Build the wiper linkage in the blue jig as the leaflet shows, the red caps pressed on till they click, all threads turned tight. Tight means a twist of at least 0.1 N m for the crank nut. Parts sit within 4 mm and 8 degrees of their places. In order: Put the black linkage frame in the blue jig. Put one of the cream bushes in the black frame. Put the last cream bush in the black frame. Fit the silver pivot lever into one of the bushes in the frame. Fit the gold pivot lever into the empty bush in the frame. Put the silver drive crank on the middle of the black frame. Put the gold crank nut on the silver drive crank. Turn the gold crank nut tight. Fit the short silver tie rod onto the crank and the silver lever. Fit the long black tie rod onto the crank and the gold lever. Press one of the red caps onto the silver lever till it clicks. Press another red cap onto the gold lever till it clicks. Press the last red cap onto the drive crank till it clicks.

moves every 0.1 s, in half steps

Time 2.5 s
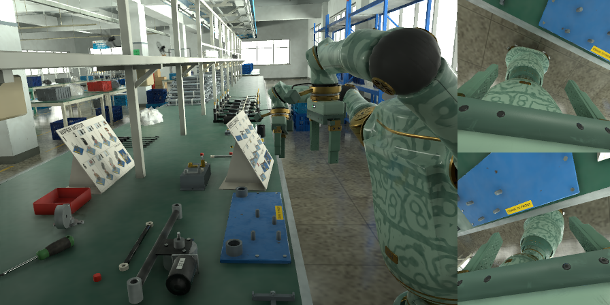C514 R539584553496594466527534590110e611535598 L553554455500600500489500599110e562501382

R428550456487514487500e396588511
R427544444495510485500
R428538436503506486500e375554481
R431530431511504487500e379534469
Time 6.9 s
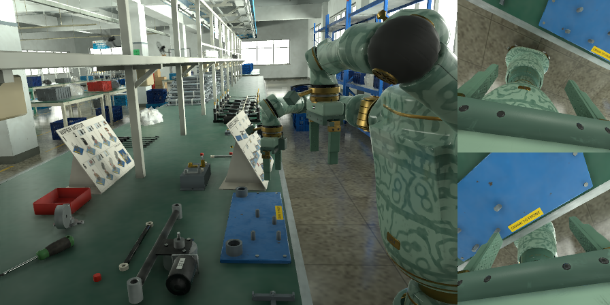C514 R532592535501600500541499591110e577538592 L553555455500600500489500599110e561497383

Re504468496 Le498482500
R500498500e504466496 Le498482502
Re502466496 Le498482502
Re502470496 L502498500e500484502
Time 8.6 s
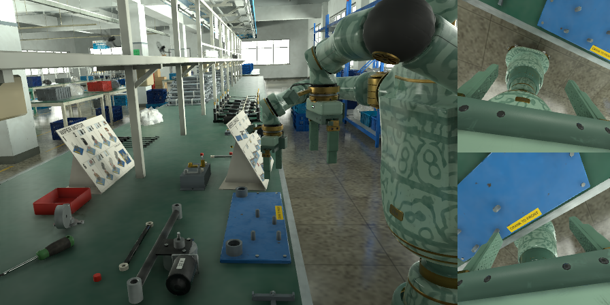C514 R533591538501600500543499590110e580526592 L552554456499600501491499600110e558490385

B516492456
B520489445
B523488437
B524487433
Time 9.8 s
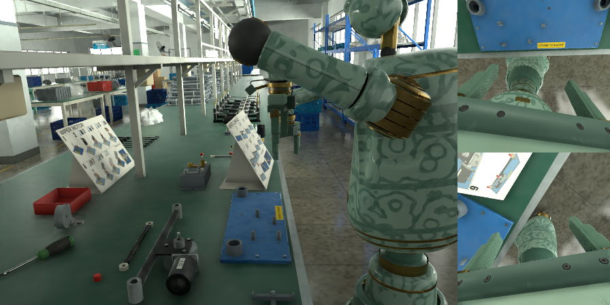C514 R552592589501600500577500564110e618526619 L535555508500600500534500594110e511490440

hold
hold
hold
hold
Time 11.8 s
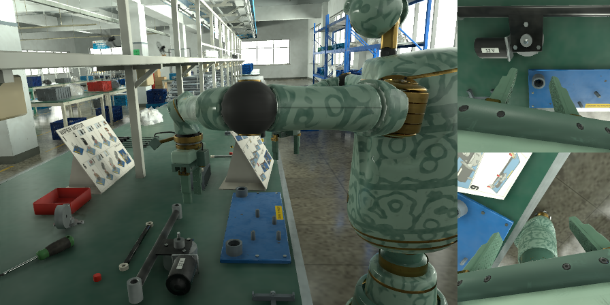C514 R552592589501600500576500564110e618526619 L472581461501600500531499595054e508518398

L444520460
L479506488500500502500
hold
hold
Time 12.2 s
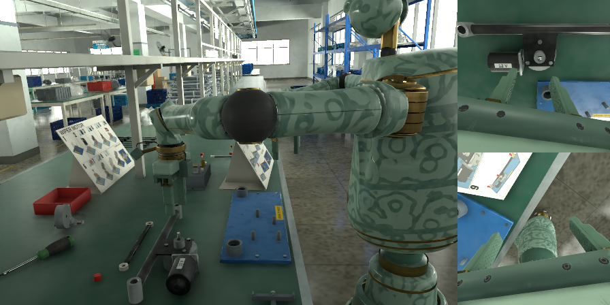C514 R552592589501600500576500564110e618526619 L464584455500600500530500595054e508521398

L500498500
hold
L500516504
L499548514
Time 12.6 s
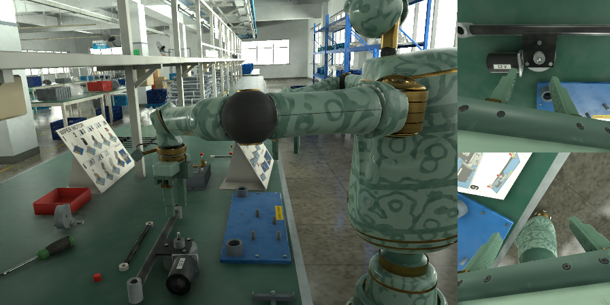C514 R552592589501600500576500564110e617526619 L464587456500600500530500595054e507521398

L496570518
L496574516502500500500
L499566510
L502556504
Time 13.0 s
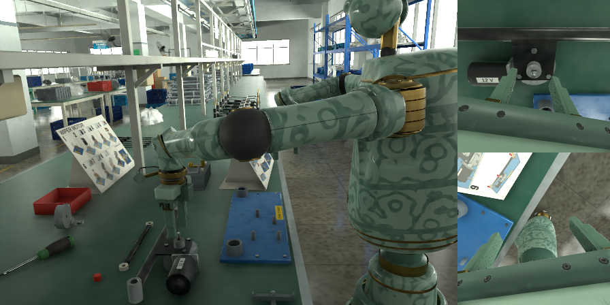C514 R552592589501600500576500564110e617526619 L463602459500600501530499595054e506529402

L500546502
L500540500
L500528500
L502512500
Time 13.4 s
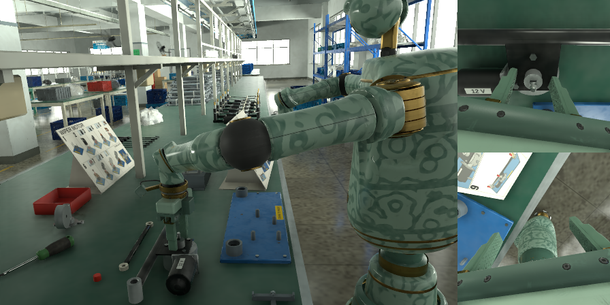C514 R552592589501600500576500564110e618526619 L463609459500600501530499595054e506534404

hold
hold
L500498500500500502460
L500498500500500500460
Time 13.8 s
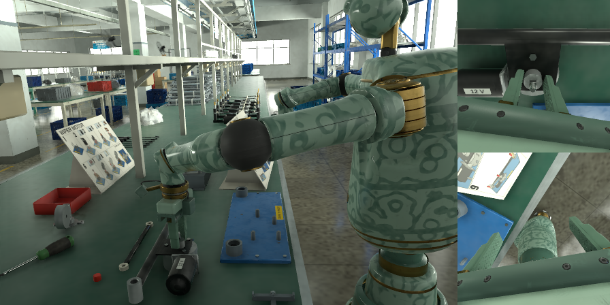C514 R552592589501600500576500564110e618526619 L463609459499600501530500595027e506534404

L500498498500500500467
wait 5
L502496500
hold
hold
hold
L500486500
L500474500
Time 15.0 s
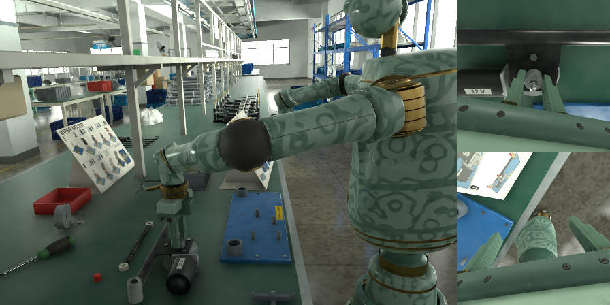C514 R552592589501600500576499564110e618526619 L463609459500600501530499595027e506534404

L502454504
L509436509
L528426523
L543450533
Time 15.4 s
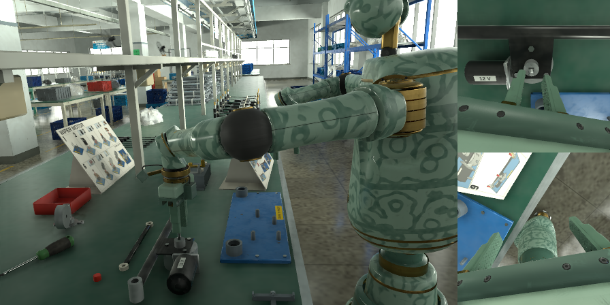C514 R552592589501600500576500564110e618526619 L466598461499600501530499595028e506528402

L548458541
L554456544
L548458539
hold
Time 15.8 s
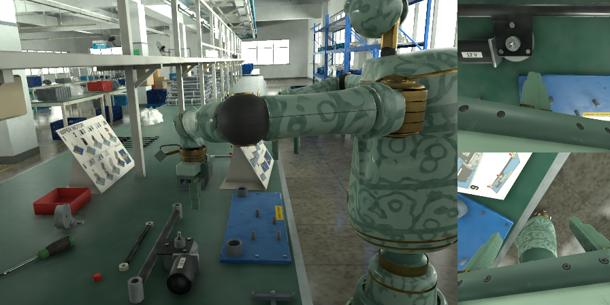C514 R552592589501600500576500564110e617526619 L476589470499600501530500595000e505523404

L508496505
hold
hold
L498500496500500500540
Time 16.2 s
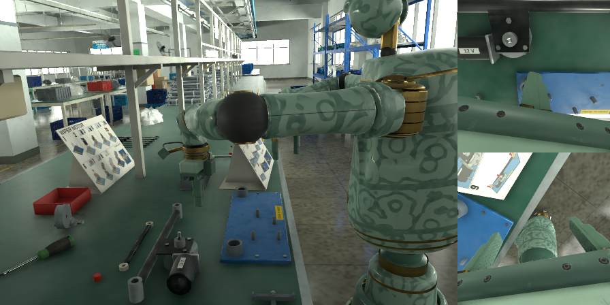C514 R552592589501600500576500564110e617526619 L477589471500600501530499595000e505522405

L476504477500500500540
L452510457500500500540
L443516448500500500514
L447524452
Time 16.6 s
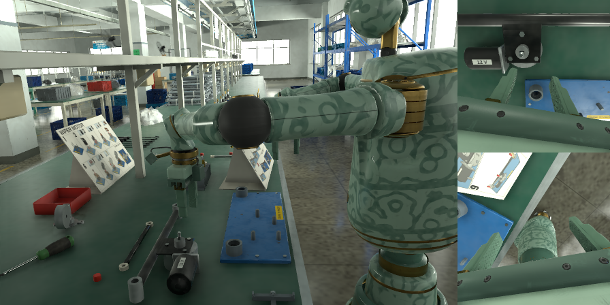C514 R552592589501600500576500564110e618526619 L469591464500600501530499595054e506524402

L467542470
L487558487
L498560498
L500552500
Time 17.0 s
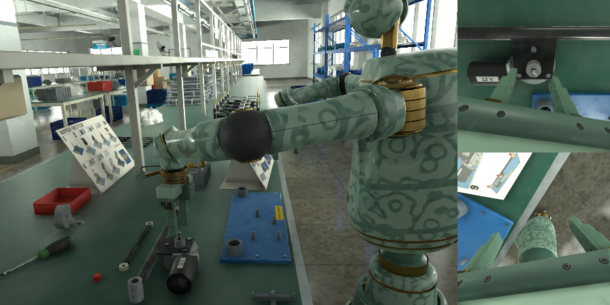C514 R552592589501600500576500564110e618526619 L464601460500600501530499595054e506530402

L500544500
L502538500
L502522500
hold
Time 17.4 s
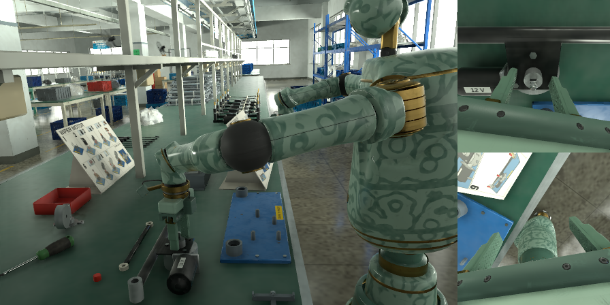C514 R552592589501600500576500564110e618526619 L464609460500600500530500595054e506535404

hold
L500498500500500500477
L500498500
hold
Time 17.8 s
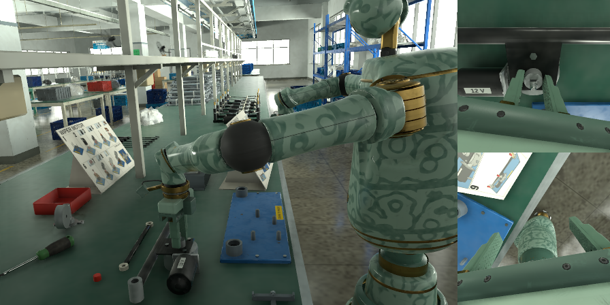C514 R552592589501600500576500564110e618526619 L464609460500600500530500595031e506535404

hold
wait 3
L502504500
L502506500500500500469
L500506500
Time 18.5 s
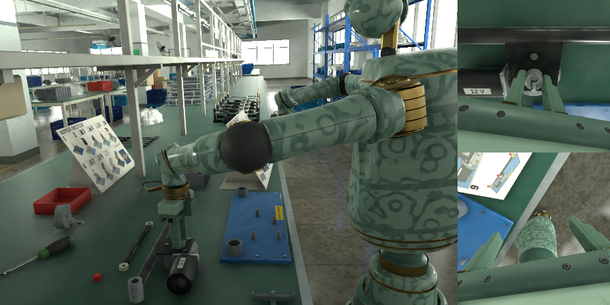C514 R552592589501600500576500564110e617526619 L464610459500600500530500595027e506535404

hold
hold
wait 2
L502494500
L502484500
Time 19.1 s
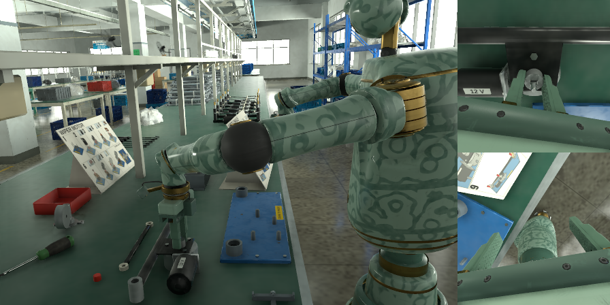C514 R552592589501600500576500564110e618526619 L464610459500600500530500595027e506535404

L502476502
L500468502
L498470500
L500470500
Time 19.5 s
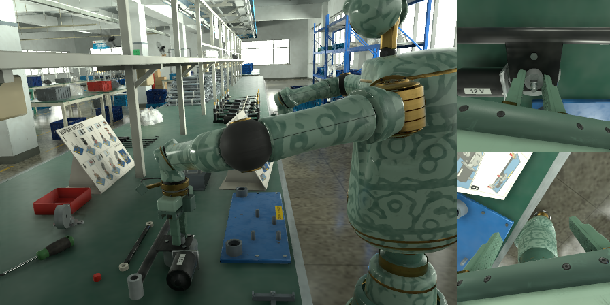C514 R552592589501600500576499564110e618526619 L464607460501600501530499595027e506534403

hold
hold
L504470502
L507448507
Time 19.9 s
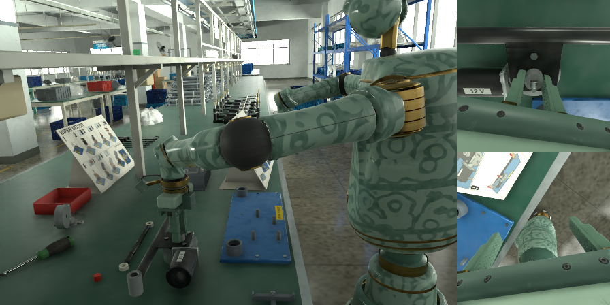C514 R551592589501600500576499564110e618526619 L464605460501600501530499595027e506532403

L524436521
L541438532
L552440542
L556440546
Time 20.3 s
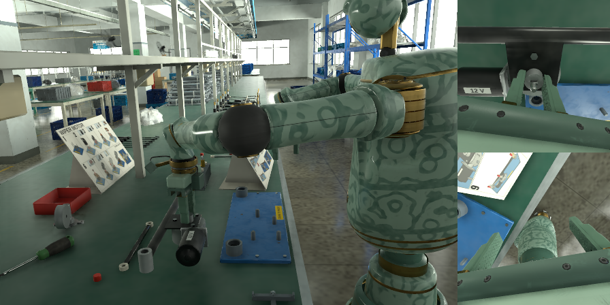C514 R552592589501600500576499564110e618526619 L471594466500600501529499596027e506526403

L557442548
L557444548498502502500
L557452548
L557460548
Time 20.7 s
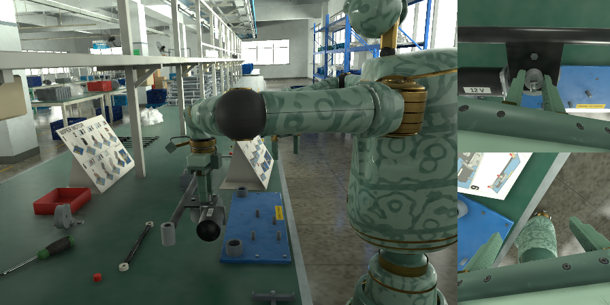C514 R552592589501600500576499564110e617526619 L483585476500600500530500595027e505520407

L560472546
L560480546
L560490546
L557498548
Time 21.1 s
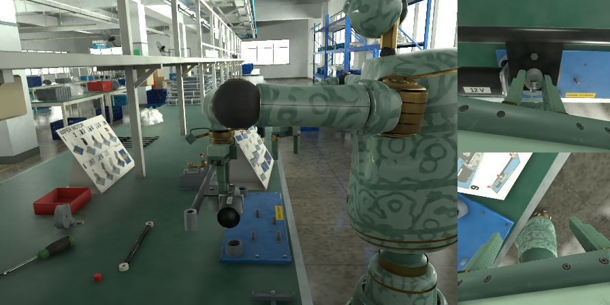C514 R552592589501600500576499564110e617526619 L495583486500600501530499595027e503517414

L559510548
L560518546
L560524546
L560526546
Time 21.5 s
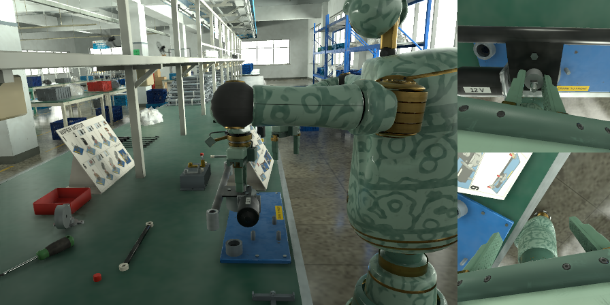C514 R552592589501600500576499564110e617526619 L507589496500600501530499595027e502519425

L562528547
L556526544
L536512526
L513496507
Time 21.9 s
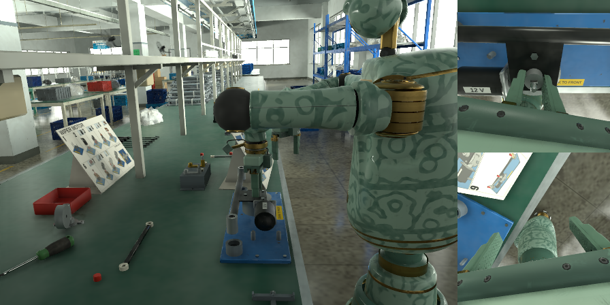C514 R552592589501600500576499564110e617526619 L518596505501600501530499595027e503523436

hold
hold
L500500500496500502500
L500510500494498501500
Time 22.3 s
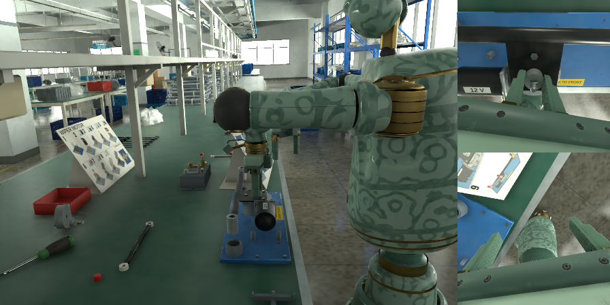C514 R552592589501600500576499564110e617526619 L517597505500600500530500595027e503523436

L502512498
L500506498
L502504498
L502502498
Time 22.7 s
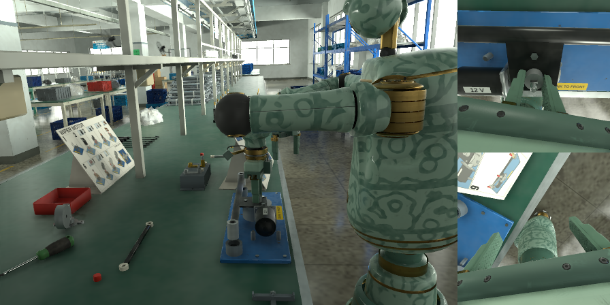C514 R552592589501600500576499564110e617526619 L517601505501600499530501596027e503526438

L502502498
L502500498
hold
hold
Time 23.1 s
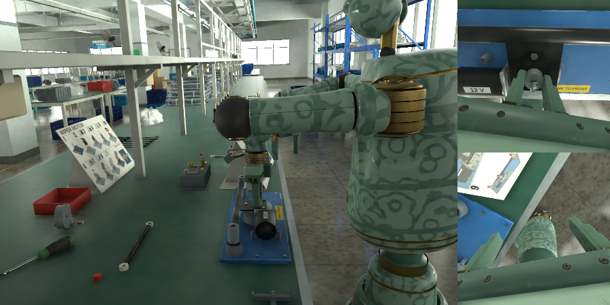C514 R552592589501600500576499564110e618526619 L517603505501600499530501596027e503528438

hold
L500496498
L500502498
L502506498
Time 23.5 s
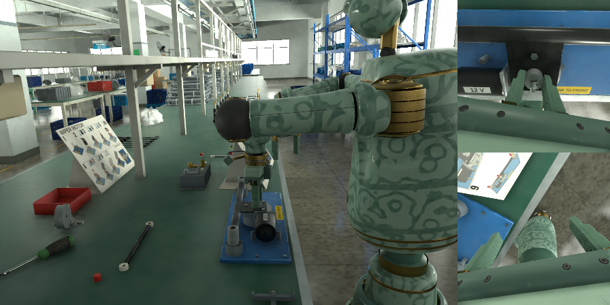C514 R552592589501600500576499564110e618526619 L517605505500600499529501596027e503529438

L502502498496500502500
L502504498
L500504496
L500502496
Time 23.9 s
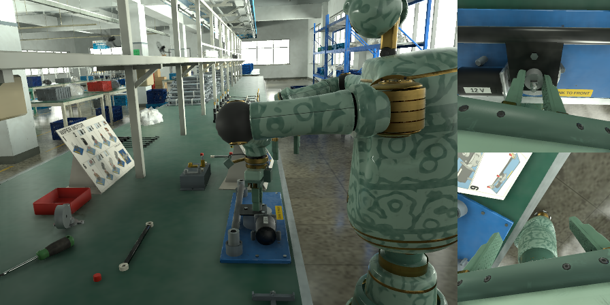C514 R552592589501600500576500564110e618526619 L517607505501600499529500596027e503530438

hold
hold
L502504496498500500510
L502504496498500500508
hold
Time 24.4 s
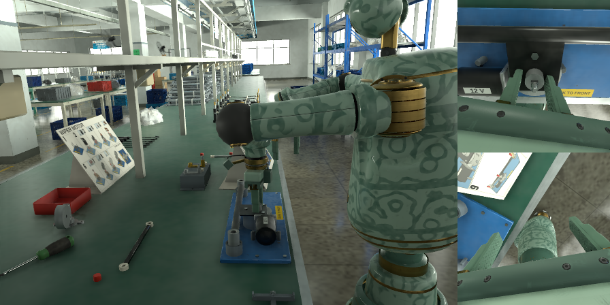C514 R552592589501600500576500564110e617526619 L517608505501600499529500596035e503531438

hold
R501500494500500500460 L502496500
R502498462500500500460 L502476500
R504498426500500500460 L500454500
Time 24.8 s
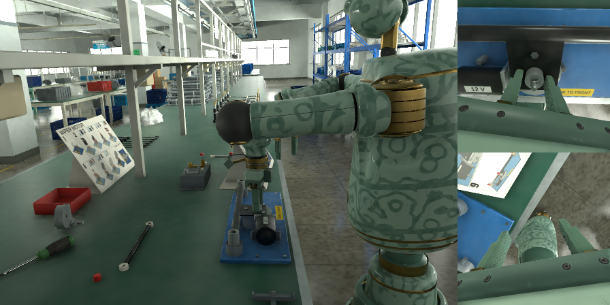C514 R552592586501600500577500564070e616526619 L518606505501600498530501596035e503529438

R502498408500500500473 L500438502
R502500406 L503432508
R504500408 L513432531
R503498414500500500500 L522434559
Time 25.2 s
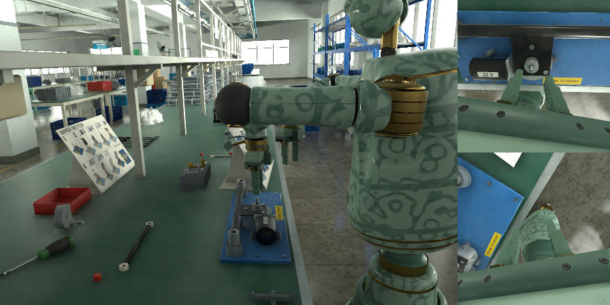C514 R552592566500600500577500564043e604526617 L518592508501600499530501596035e503520440

R502498446 L525436573
L525442571
L517462546
hold
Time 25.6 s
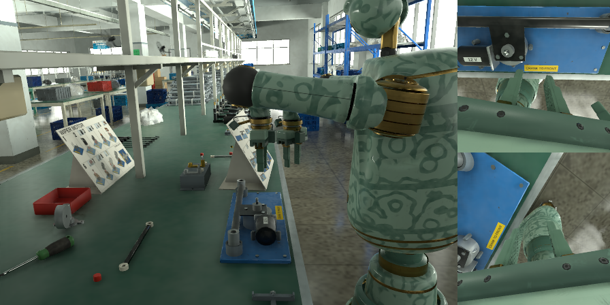C514 R552592559500600500577500564043e598526615 L523581522501600498530502596035e507512453

L502498500
R500498498
B500500501
B502497508
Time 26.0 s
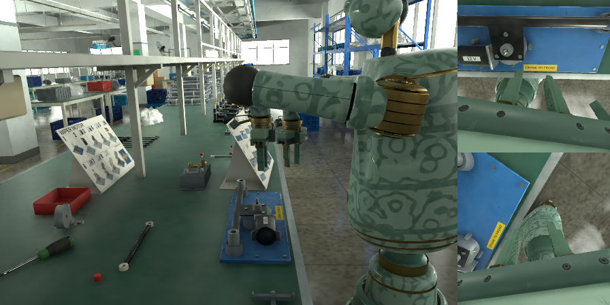C514 R552592559500600500576500564043e598526615 L523581522501600498529501596035e508512453

B506492520
B512487535
B516482548
B520478560
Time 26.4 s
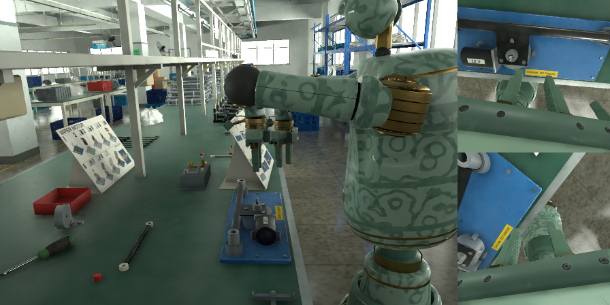C514 R543592559500600500570500571043e583526619 L517581519501600498520501598035e508512449

B522475568
B524473573
B524473575
R500500500 B524474572
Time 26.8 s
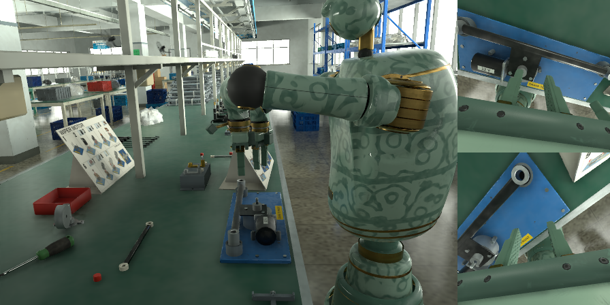C514 R521592555500600500554500584043e548526622 L505581511501600499500501600035e510512440

L500498498 B523475568
B520478560
B516482549
B511487536
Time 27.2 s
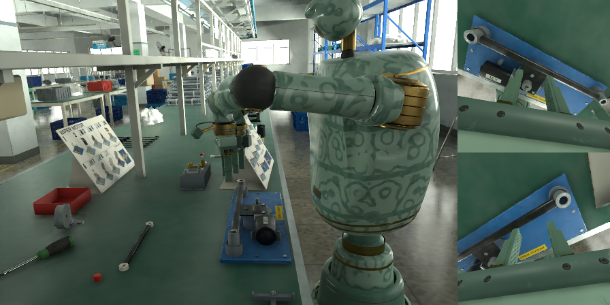C514 R503592548501600500538500593043e518526619 L495581501502600499482501598035e513512433

B507492523
hold
hold
hold
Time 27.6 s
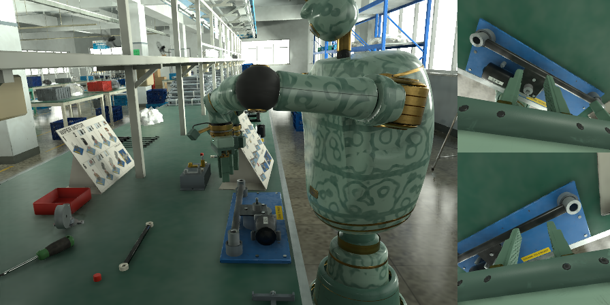C514 R500592546500600500534500594043e511526618 L493581499502600499478501597035e514512432

hold
hold
hold
Re498486498
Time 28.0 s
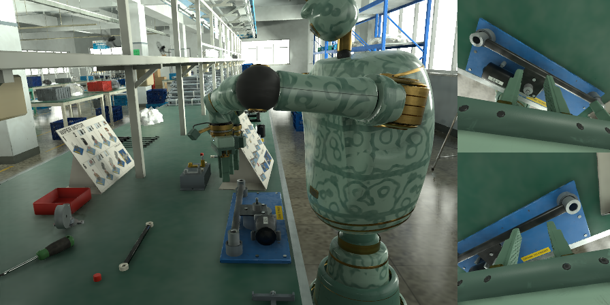C514 R500592546500600500534500594043e511526618 L493581499502600499478501597035e514512432

Re496468498
R500498498e493458491
Re493454489
Re493450485
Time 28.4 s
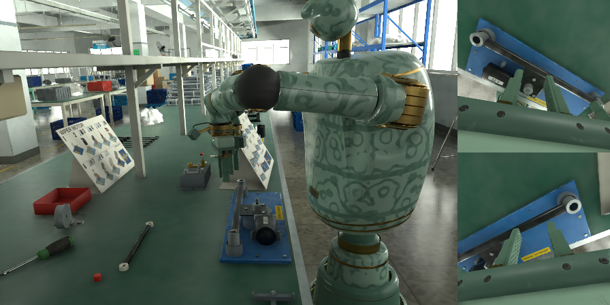C514 R500592546500600500534500594043e510518616 L493581499502600499478501597035e514512432

R502500500e495450487
Re497464490
hold
hold
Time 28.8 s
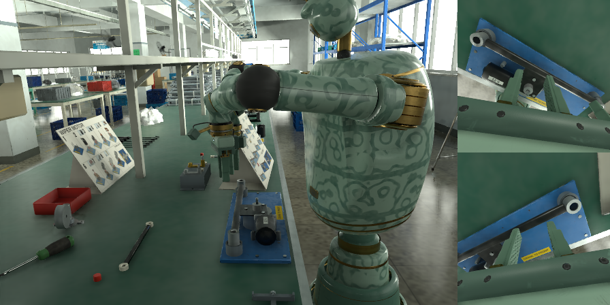C514 R500592546500600500534500594043e509511614 L493581499502600499478501597035e514512432

hold
hold
R470480537498474500500
R438462576498450502500
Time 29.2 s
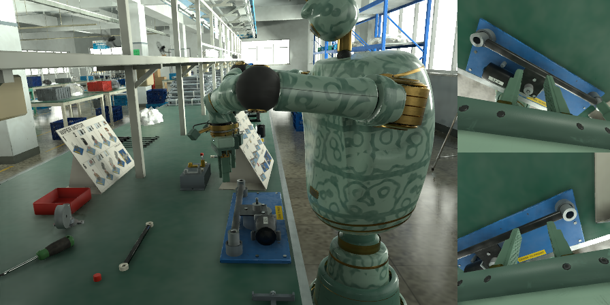C514 R495589551500600500522500598043e512511617 L493581499502600499478501597035e514512432

R426454597498440502500
R424456597500438502500
R424456597500436502500
R428460597500436502500
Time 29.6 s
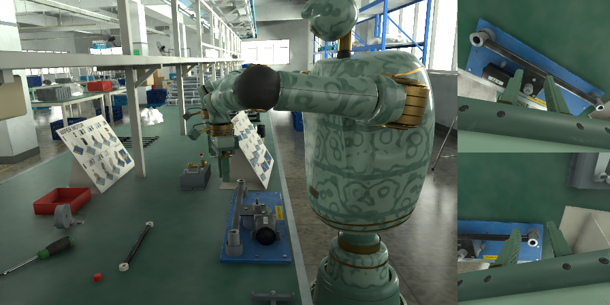C514 R479580572500600499477501597043e524514628 L493581499502600499478501597035e514512432

R437472602502436502500
R449484605502438504500
R461498609502438504500
R470510614502438502500
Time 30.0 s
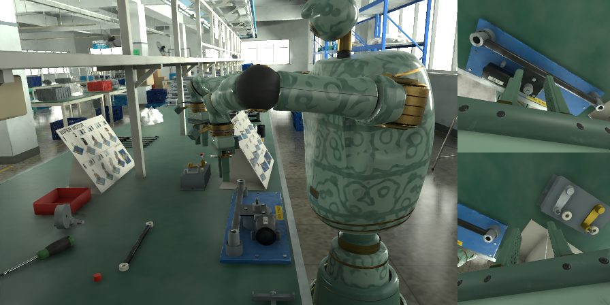C514 R469578594500600499436501577043e530518632 L493581499502600499478501597035e514512432

R482526617502438502500
R492538620502438504500
R497544622502438504500
R499546625502438504500
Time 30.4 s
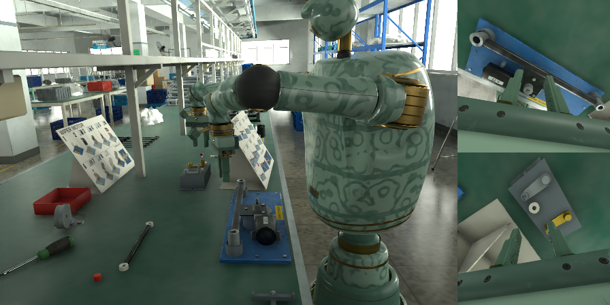C514 R467586619500600499409501541043e537522636 L493581499502600499478501597035e514512432

R501548625502438504500
R502544615502442504500
R500526574502462502500
R501508528
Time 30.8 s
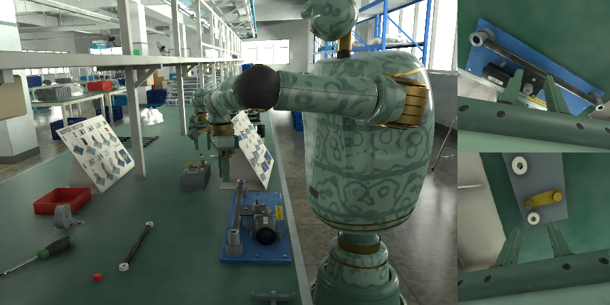C514 R467593639501600499400501508043e539525637 L493581499502600499478501597035e514512432

hold
hold
R500528502
R502554502502500500500e490500497
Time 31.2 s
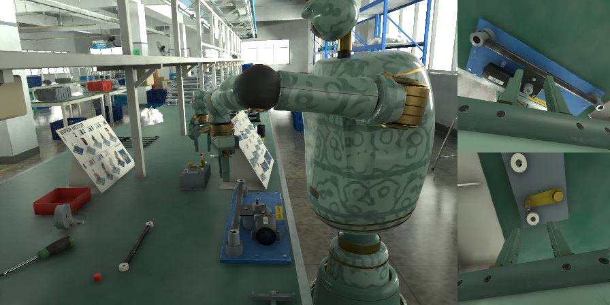C514 R468597639501600499400501508043e539525637 L493581499502600499478501597035e514512432

R502564502
R500554502502500502500
R504546502
R502530500
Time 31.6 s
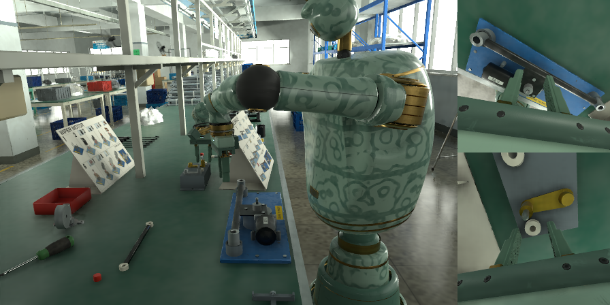C514 R468609639500600500400500508043e536526636 L493581499502600499478501597035e514512432

R502514498
hold
hold
R500498500500500500460
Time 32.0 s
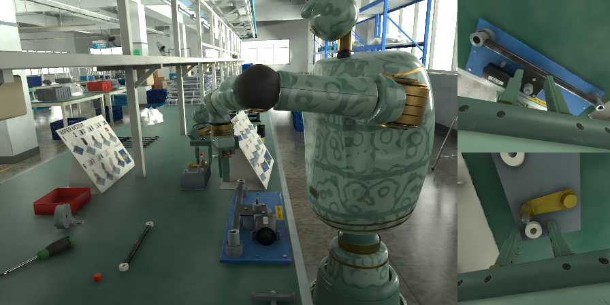C514 R468610639500600500400500508043e536526635 L493581499502600499478501597035e514512432

R500500500500500500460
R500500500500500500462
hold
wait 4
R500468500 L521500452
